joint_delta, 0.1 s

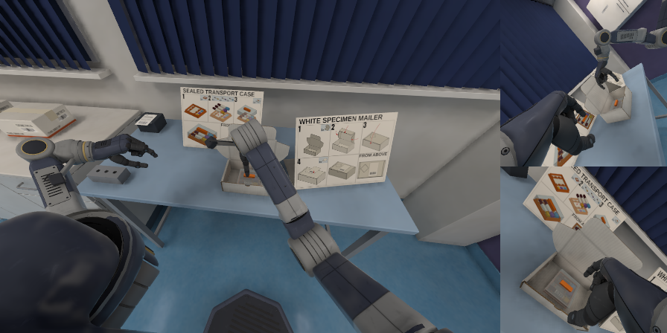R joints -37 58 -18 70 -6 -94 31, 512 178 162, 3 -2 -100, 96 29 2, 51, tips 15 1 125, 15 91 125, 6 43 75, -10 40 66, -22 39 60. L joints 85 51 -26 71 104 -109 -69, 376 482 208, 44 -42 -79, -52 60 -61, 23, tips 15 -20 124, 15 -73 125, 6 -43 74, -10 -41 66, -21 -39 60. Torso joints 587. Base. Head 19 46. Camera 109 30 599, 65 22 -73, 33 -94 0

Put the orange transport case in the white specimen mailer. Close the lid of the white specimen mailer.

R514490485527526510421486t500512500i500488500m500501501r500500500l500500500 L492515455514512530470501t500500500i499500500m500499500r500500500l501500500 B500500500
